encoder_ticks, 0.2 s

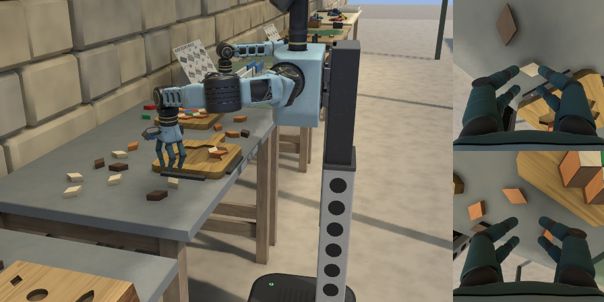R joints 80 88 -80 116 -90 90 -88, 392 -388 116, 0 1 -100, 44 -90 -1, 31, tips 18 -23 131, 19 24 131, -19 24 131, -19 -24 131. L joints 111 68 -120 118 -87 77 6, 415 279 86, 0 -2 -100, 75 -66 1, 28, tips 18 22 132, 19 -22 131, -19 -22 131, -19 22 131. Torso joints 710. Base. Camera -93 1655 672, 22 -91 -35, -97 -23 -1
2953,3046,1142,3370,1022,3070,1047,31,18,-23,131,19,24,131,-19,24,131,-19,-24,131,3316,2825,684,3388,1059,2925,2113,28,18,22,132,19,-22,131,-19,-22,131,-19,22,131,710,0,0,2048

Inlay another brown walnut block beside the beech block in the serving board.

2953,3045,1142,3369,1022,3071,1047,31,18,-24,131,19,24,131,-19,24,131,-19,-24,131,3282,2881,671,3297,1034,2907,1884,28,19,23,132,19,-22,131,-19,-22,131,-19,22,132,710,0,0,2048
